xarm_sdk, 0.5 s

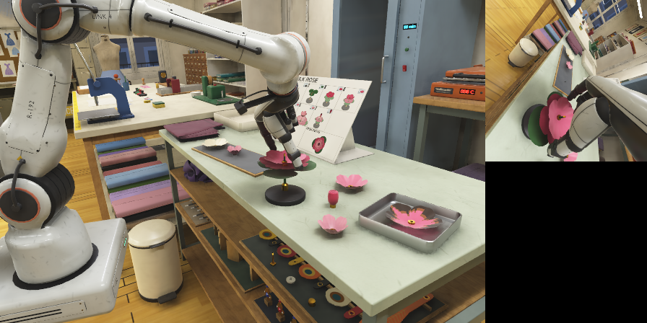R 627 72 128, 33 6 -94, -12 99 2, 84, tips 21 -5 177, 21 138 178, 9 62 104, -14 57 89, -31 56 81. Base. Camera 364 -680 398, 19 92 -34, 97 -22 -6
arm.set_servo_cartesian([627.5, 71.8, 127.5, 178.6, 19.5, -173.4])
arm.set_gripper_position(521)
arm.move_thumb(21.5, -5.3, 176.7)
arm.move_index(21.0, 137.5, 178.0)
arm.move_middle(9.1, 61.6, 103.8)
arm.move_ring(-13.8, 57.1, 89.4)
arm.move_little(-30.9, 56.5, 81.5)
base.move(0.0, 0.0, 0.0)

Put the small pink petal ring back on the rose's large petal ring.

arm.set_servo_cartesian([649.3, 70.1, 157.6, 178.7, 19.6, -174.1])
arm.set_gripper_position(500)
arm.move_thumb(21.6, -1.6, 176.7)
arm.move_index(21.1, 134.2, 178.1)
arm.move_middle(9.1, 61.7, 105.1)
arm.move_ring(-13.7, 57.5, 93.3)
arm.move_little(-30.3, 55.9, 84.5)
base.move(0.0, -0.1, 0.0)
